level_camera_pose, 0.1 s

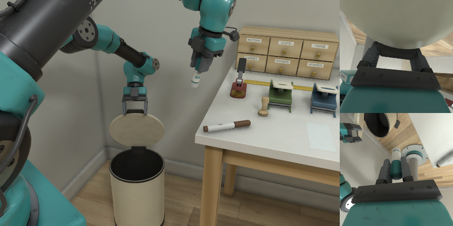R 94 305 892, -21 97 13, 65 24 -72, 24. L -140 597 1140, 1 82 -57, 100 0 3, 75. Camera 1192, 0 47 88, 100 -1 0
R524576473479597513565524428024 L465649535501582443600500503075

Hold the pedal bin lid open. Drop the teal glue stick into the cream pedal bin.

R516586478480597516564525428001 L465649537502582443600500504067
